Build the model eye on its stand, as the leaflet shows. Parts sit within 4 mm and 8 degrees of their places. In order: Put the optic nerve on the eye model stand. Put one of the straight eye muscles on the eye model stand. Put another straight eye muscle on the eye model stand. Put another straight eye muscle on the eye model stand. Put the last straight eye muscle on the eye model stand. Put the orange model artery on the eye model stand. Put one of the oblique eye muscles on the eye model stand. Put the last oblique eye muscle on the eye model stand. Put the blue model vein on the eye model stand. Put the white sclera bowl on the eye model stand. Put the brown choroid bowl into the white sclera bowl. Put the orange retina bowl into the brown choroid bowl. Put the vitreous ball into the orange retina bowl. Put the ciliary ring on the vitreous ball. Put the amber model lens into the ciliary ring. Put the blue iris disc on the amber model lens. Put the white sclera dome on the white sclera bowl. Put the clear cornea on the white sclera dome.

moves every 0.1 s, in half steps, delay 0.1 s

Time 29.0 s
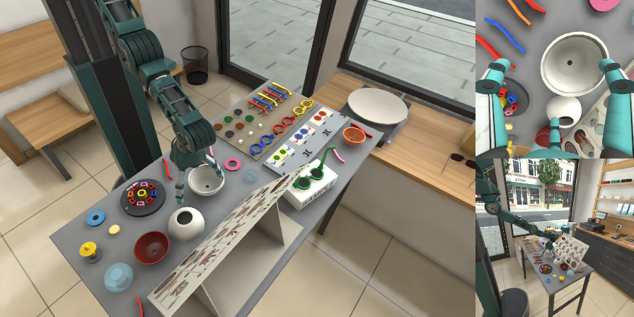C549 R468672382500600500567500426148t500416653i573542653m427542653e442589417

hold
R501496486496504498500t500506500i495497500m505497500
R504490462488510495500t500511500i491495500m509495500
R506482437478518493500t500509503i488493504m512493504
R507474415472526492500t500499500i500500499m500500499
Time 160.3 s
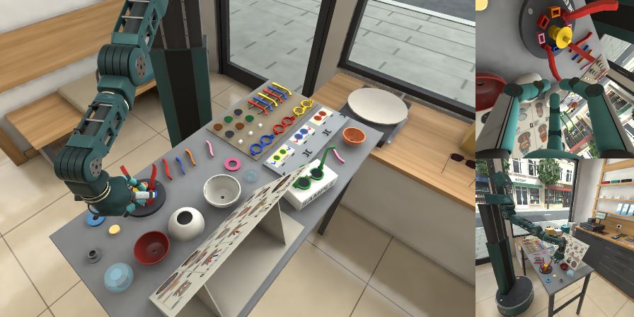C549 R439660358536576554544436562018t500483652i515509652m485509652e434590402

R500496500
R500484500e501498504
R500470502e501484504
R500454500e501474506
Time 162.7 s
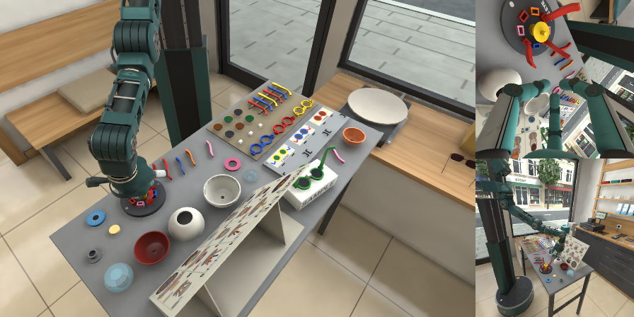C549 R448654369499577564533440573018t500483652i515509652m485509652e449582409

R548592580501462553500
R533588585494476556500
R507576573486488544500
R484560554480494526500
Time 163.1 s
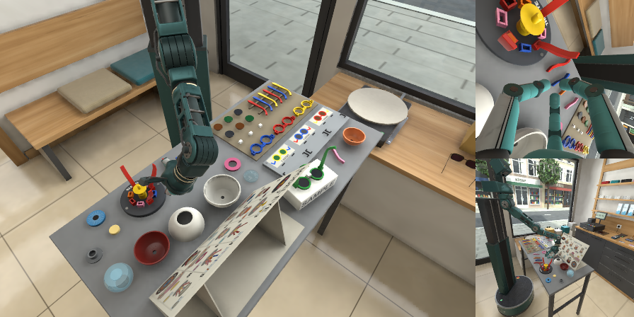C549 R453674387456570556538458583018t500483652i515509652m485509652e464596423

R471538539481498510500
R467518532488498499500
R468512526493498496500
R475514523495500497500
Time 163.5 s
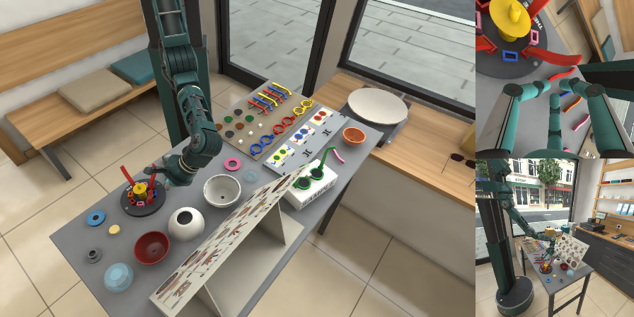C549 R447679393455574549537466586018t500483652i515509652m485509652e459610439

R487510512
hold
R500500498
hold
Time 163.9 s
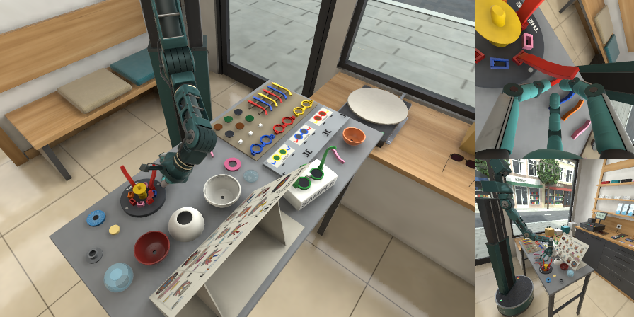C549 R446680395455575548538467587018t500483652i515509652m485509652e457612442

hold
R500506502
R502516500
R502520500
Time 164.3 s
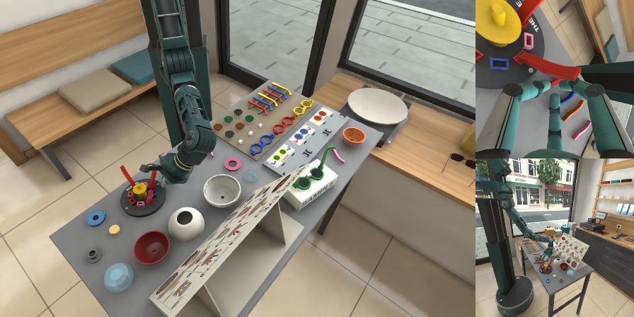C549 R446682395455575548538467587018t500483652i515509652m485509652e457612441

R500520498
R498518500
R500514500
R500510500
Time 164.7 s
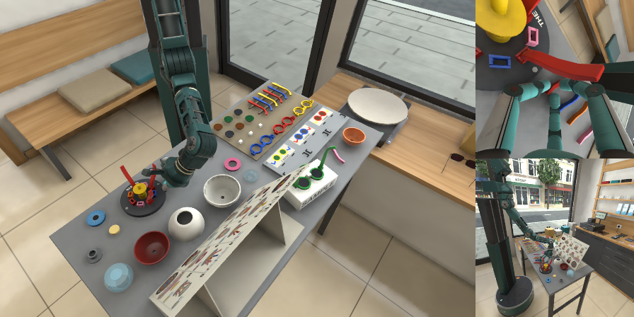C549 R446685395455575548538467587018t500484651i515509652m485509652e458610439

R500506500t500499501
Ri499500500
Rt500501500i495497498m504497498
Rt500505498i491495496m509495496
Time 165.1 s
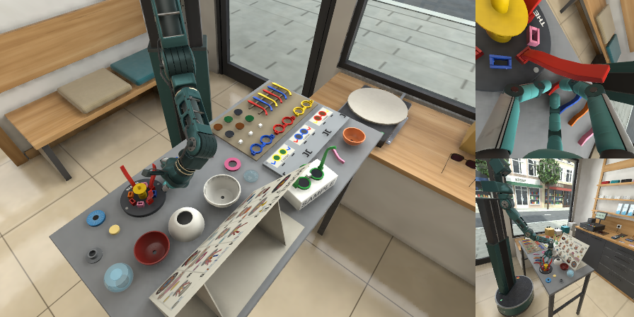C549 R445686394455575548538467587015t500485651i514508652m486508652e458610439

Ri492495496
Rt500499502i502501502m498501502
Rt500495502i502501503m494503503
Rt500498501i502501501m499501501
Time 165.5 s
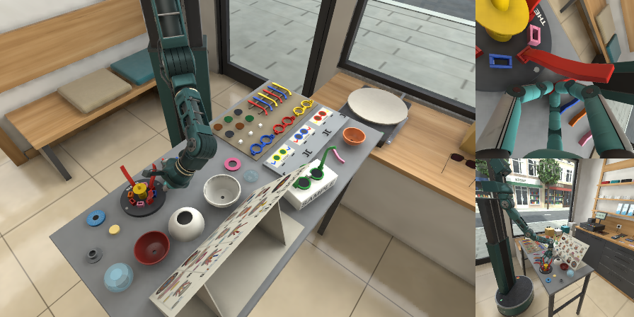C549 R446686395455575548538467587010t500487651i511506652m488507651e458610439

Rt500503499i495497497m506496497
Rt500506498i491495495m510494495
R500494500
R500482500i495497497m506497497
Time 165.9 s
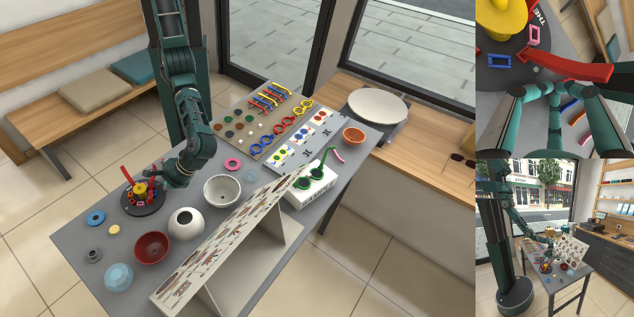C549 R446686395455575548538467587003t500489650i507504649m491505650e458610439

R500470500i496498498
R500466500i496498498m506496497
R500478500t500502499i499499500m503498499
R500492500
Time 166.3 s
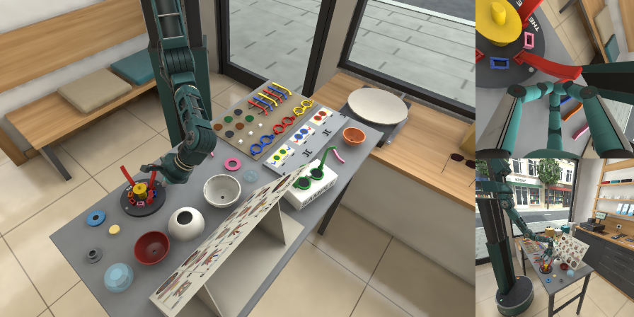C549 R446680395455576548537467587002t500489651i506503649m491505650e457612442

Ri500500501m502498499
Rt500501500i501501501m502499499
R502498498500502498500
R510494492501516494500
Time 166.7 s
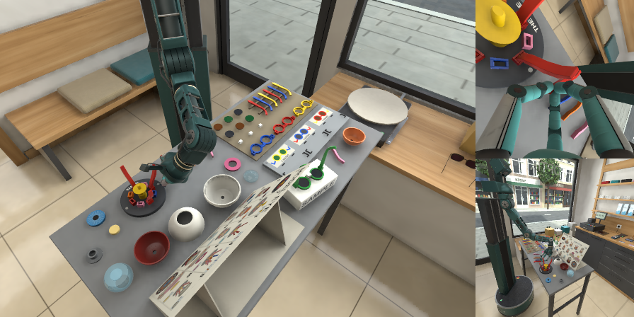C549 R446679395457576549539466586003t500488651i507504650m491505651e457612442

R517486485504532491500
R525474479505550485500t500502499
R529466478506562481500
R530460476507570479500
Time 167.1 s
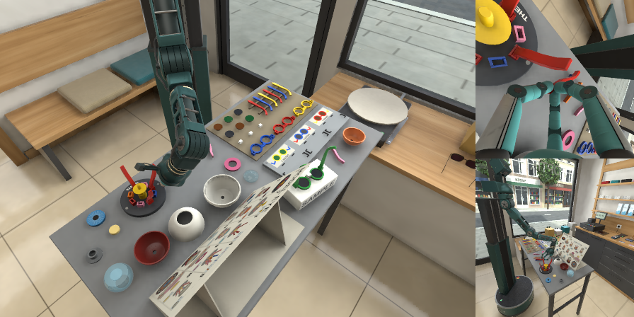C549 R453674391488577563564457564003t500489651i507504650m491505651e457603429

R527460479507574477500
R521462480505574477500t500503499i498499499m503498499
R514466481503574478500t500502499i499500499m502498499
R511468478501574476500i499500500
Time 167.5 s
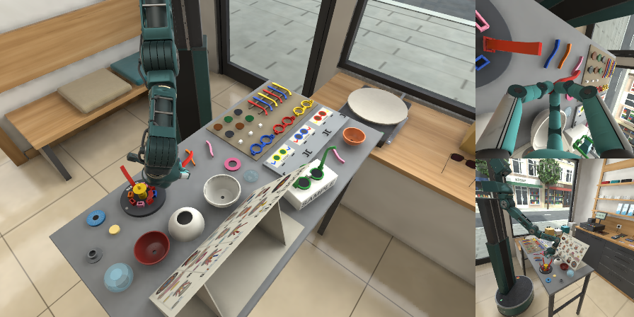C549 R459666386536573558580443521003t500489651i506504650m491505651e449596419

R507474479501572476500t500502499m503498499
R500476480504572474500t500503499i498499499m504497498
R498476479504572472500t500504498i497498498m505496497
R496478481506572473500t500505498i496498498m506496497
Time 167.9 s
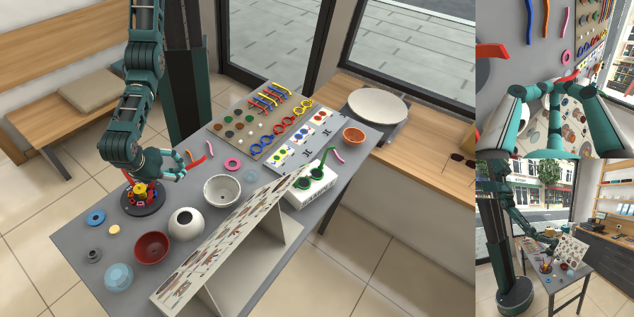C549 R460661381570563534570430484002t500489651i506503650m491505651e437600423

R492480480510572472500t500504498i497498498m505497497
R491480477517570471500t500503499i499499499m504497498
R489482475521568470500i498499499m505497497
R485488476525566471500t500501500i501500501m502498499
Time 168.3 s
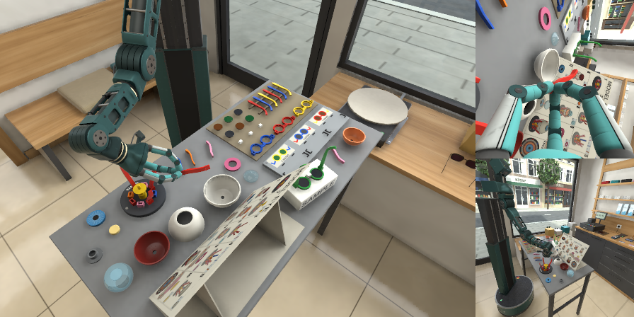C549 R459656375590544496536423447002t500489651i506503650m491505651e429605431

R480492477529566471500m502498499
R477494483533564472500t500502499m503498499
R472498488537562471500t500503499i499499500
R469500493539560470500
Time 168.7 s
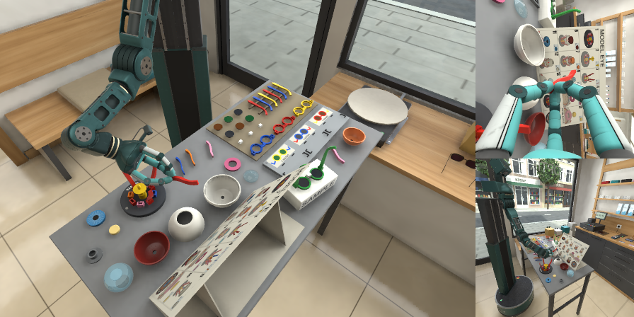C549 R454654370587530462489436424003t500489651i507504651m491505652e425609438

R467502499541560470500
R466504505543556470500
R465504509546554469500t500503499i498499499m504497498
R463502508548552467500
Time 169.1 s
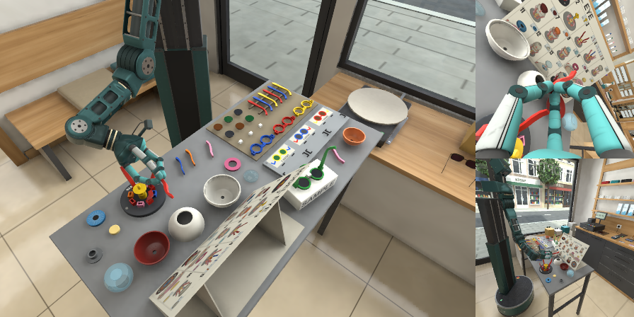C549 R445655370570530435440475424002t500489652i506503651m491505652e425614449

R463502508550550468500
R462502506554546469500
R462500506554544467500
R463498502555544465500
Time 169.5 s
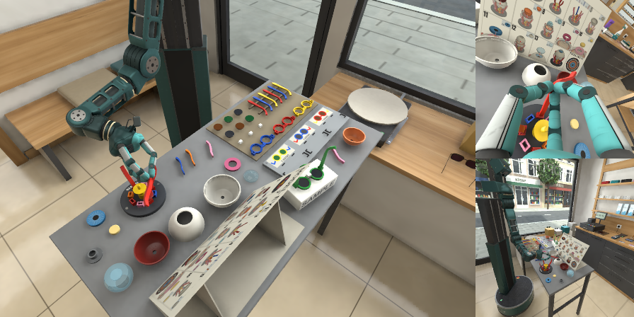C549 R436655371554543427416518449002t500489652i506503651m491505652e426618456

R467498501555542465500
R467496501555542465500
R469494500555542465500
R472494496555544463500
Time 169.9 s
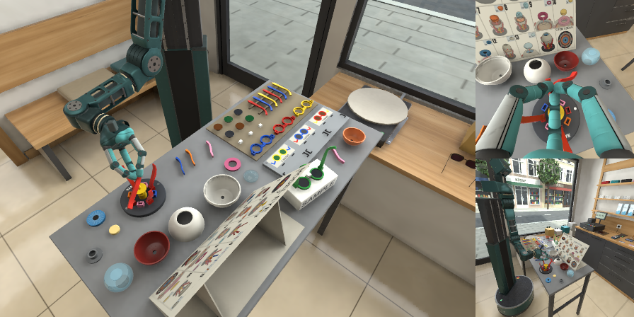C549 R430654371546557432415550485002t500489652i506503651m491505652e427619460

R475494493553544462500
R477492491551546464500
R478492489549548463500
R480492488547548461500
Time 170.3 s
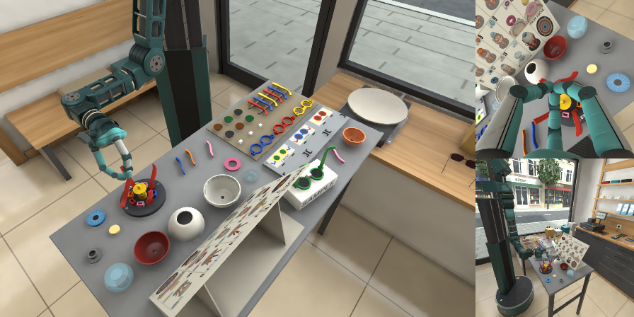C549 R424653369542569441435568535002t500489652i506503651m491505652e428620462

R482494488545548461500t500504498i497498498m505496497
R484496490546546459500t500505498i496498498m506495497
R483498492546546459500t500506497i495497497m507495496
R481496492546546459500t500507497i494497497m508494495
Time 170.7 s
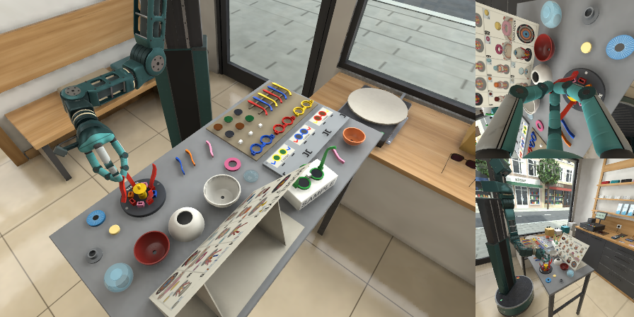C549 R420652367545575452475563574001t500490652i505503650m491505652e428620462

R483498492544546458500t500508496i494496496m509494494
R484502490539544459500m510493494
R484506488532540464500i497498498m510493494
R488514491524530474500m510493494
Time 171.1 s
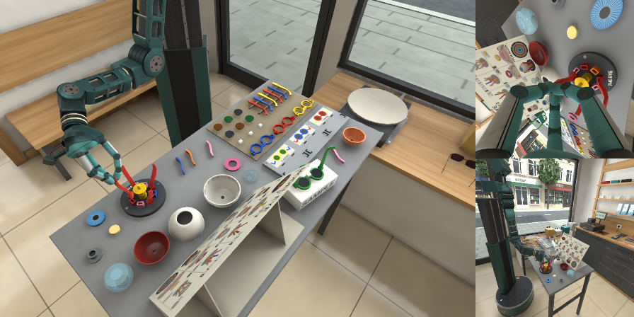C549 R417653365553573458517539590000t500490652i503502649m492505652e427619460

R491522494516520483500t500507497i499500500m508494495
R497516497508510491500t500505497i501501501m506495496
Rm506495496
Rt500506497m506495496
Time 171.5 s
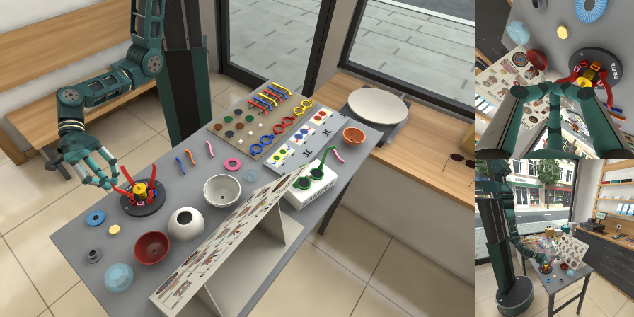C549 R416656365555572458529531591000t500490652i504502649m492505652e426619459

R500500500m506494496
R500498500m506494496
R502490498503500505500m506494496
R504480499508500510500m506494496
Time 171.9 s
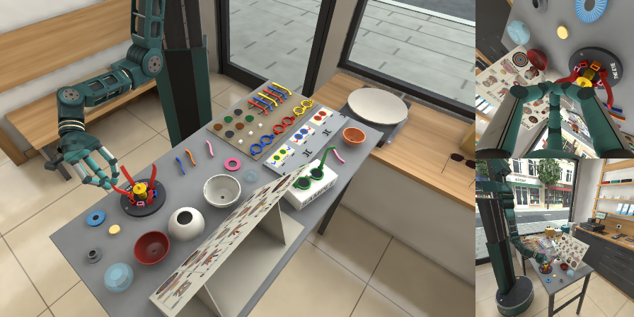C549 R416654364553574459528530591000t500490652i504502650m492505652e427619459

R504480499511500515500m506494496
R504486499511500515500m506494496
R504504499508500510500m506494496
R500520500i501500501m506494496
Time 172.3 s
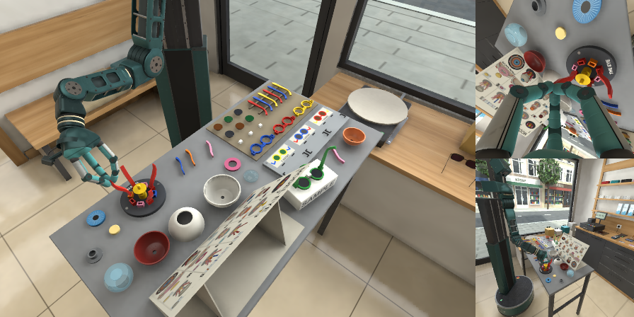C549 R416653364547581464526526593000t500490652i504502650m492505652e428618457

R500520500m507494496
Rm507494496
Rm507494495
Rm507494495
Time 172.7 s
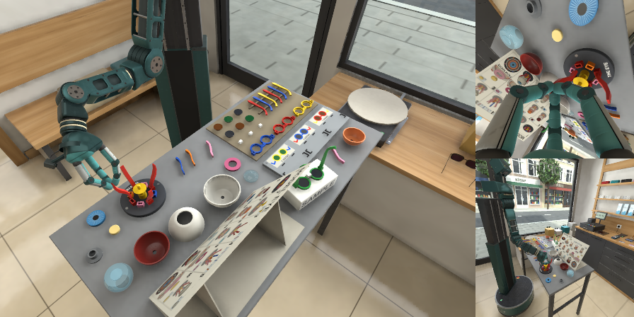C549 R416655364547581465525526593000t500490652i505503650m492505652e428618458

R500500500m506494496
R500510500m506494496
R500520500m506494496
R502524500m506494496
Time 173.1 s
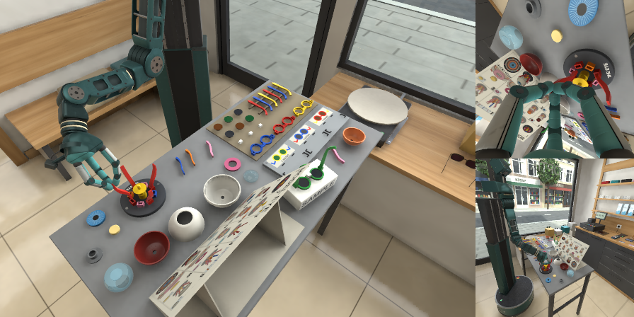C549 R416658364547581465525526593000t500490652i505503650m492505652e428618458

R500522500m506494496
R500518500m507494496
R500512500m507494496
R500510500m507494495
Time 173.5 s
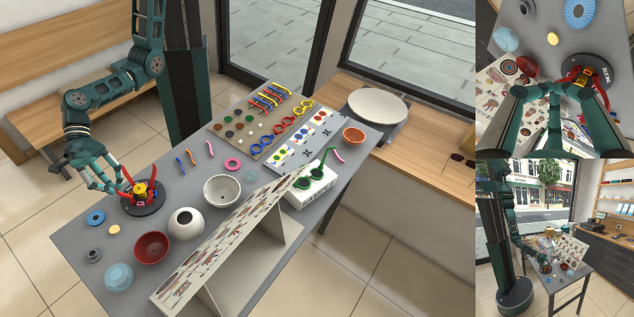C549 R416662364547581465525526593000t500490652i505503650m492505652e428618458

R500510500m507494495
R500510500m507494495
R500512500m506494496
R500512500m506494496
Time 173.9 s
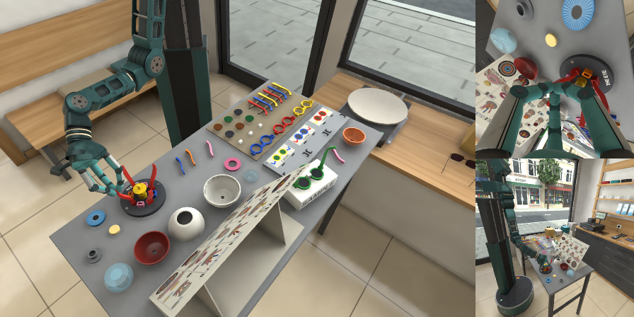C549 R416664364547581465525526593000t500490652i505503650m492505652e428618458

R500510500m506494496
Rm507494496
Rm506494496
Rt500508496i499499499m508493494
Ri498498499m509492494
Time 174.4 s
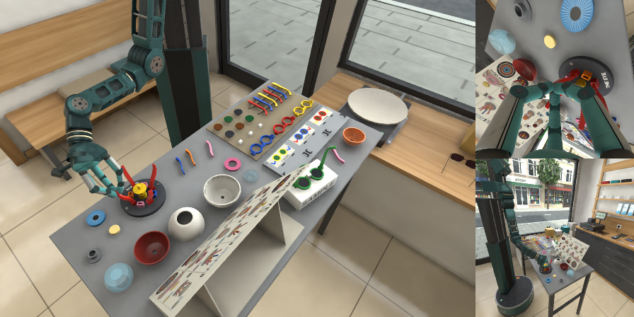C549 R416665364547581464526526593000t500490652i504502650m492505651e428618458

Rt500507497m507494496
Rt500502499i499500500m502498499
Rt500499500i501500500m499500500
Rt500499500i502501500m499501500
Rt500498500i503502500m498501500
Rt500498499i503502500
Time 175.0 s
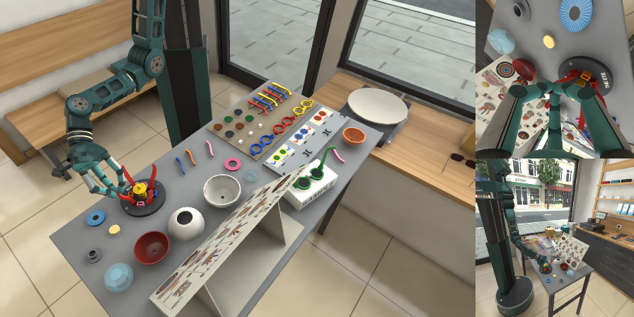C549 R416665364547581465525526593004t500488652i506503650m490506652e428618458

Rt500495500i506504501m496502500
Ri507504501m496502500
Ri506504502
hold
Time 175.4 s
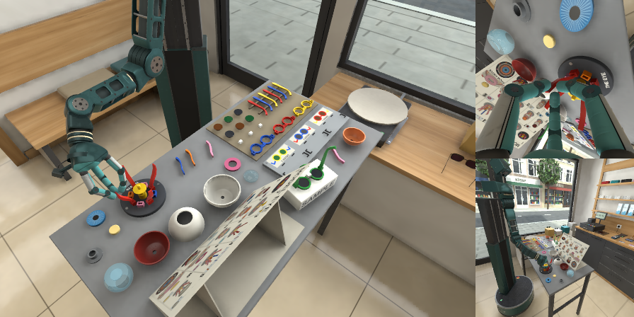C549 R416665364547581465525526593016t500483652i513508652m486508652e428618458

Rm499501500
Ri501501500
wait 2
R491492502t500499500i502501500m499501500
R481482504500498502500
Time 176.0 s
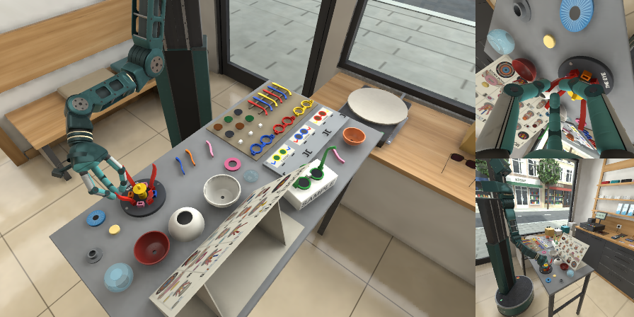C549 R416665365547581465525526593018t500482652i515509652m485508652e428618458

R472470506499492506500
R474464509499480512500
R492470509498460526500
R511478506496442536500
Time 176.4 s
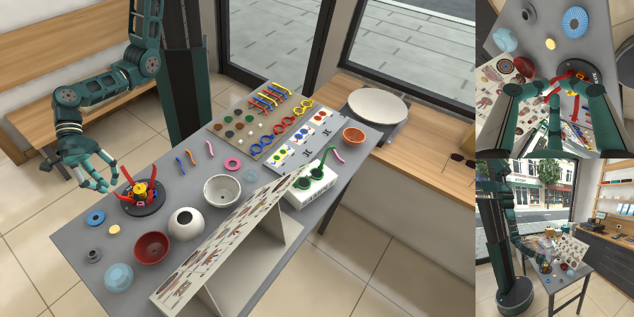C549 R412658367541587473501529596020t500482652i516509652m484509652e425617455

R524484503494434540500
R526486502491432541500
R526488502490432539500
R526490502490430537500
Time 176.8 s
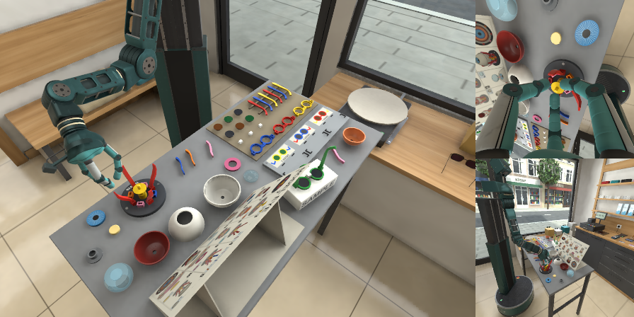C549 R416655367526595483453528583020t500482652i516509652m484509652e424615449

R526494502490430537500
R527498500488430536500
R527500498489430534500
R527502498489430534500
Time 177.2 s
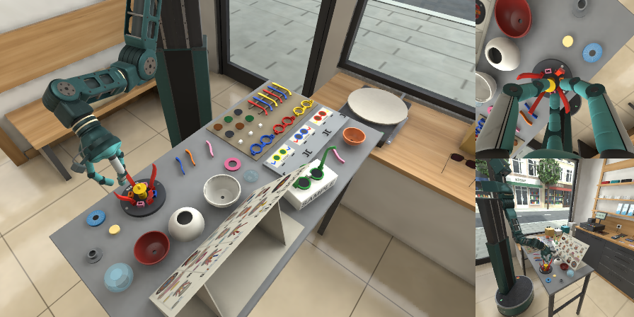C549 R422655367506598483409512539020t500482652i516509652m484509652e427613444

R527506498487430534500
R527508498487430532500
R523510499487430534500
R519512498482432535500
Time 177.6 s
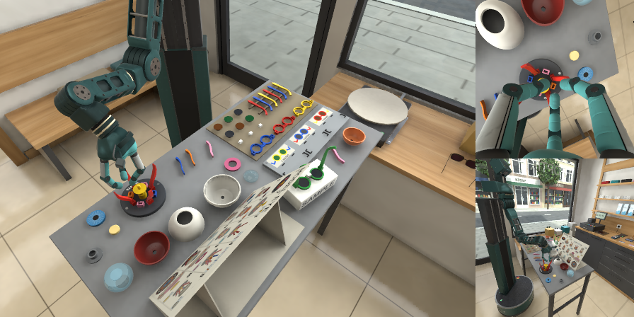C549 R427657367492596472401488488020t500482652i516509652m484509652e431613443

R517514498483432533500
R515514497483432533500
R511512496481430533500
R510510494481428531500
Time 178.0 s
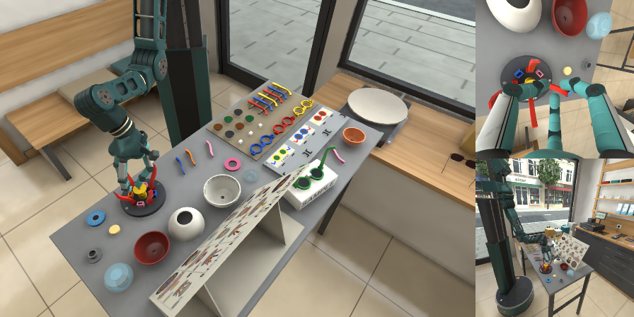C549 R429659366488589456421465450020t500482652i516509652m484509652e435615446

R508508491483428529500
R508508490484428527500
R505504487487426522500
R505502485490422518500
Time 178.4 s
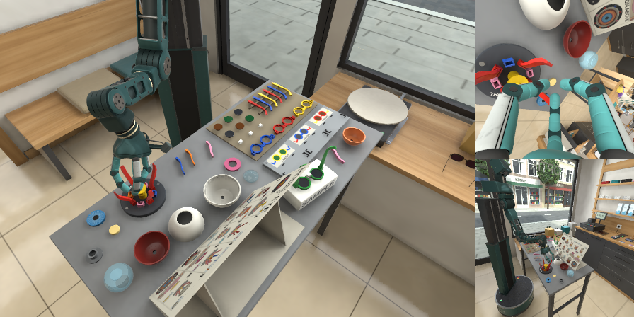C549 R431661363500581442465446424020t500482652i516509652m484509652e436616447

R504498482493422513500
R501496484496422509500
R501494488499420506500
R501490494502420502500
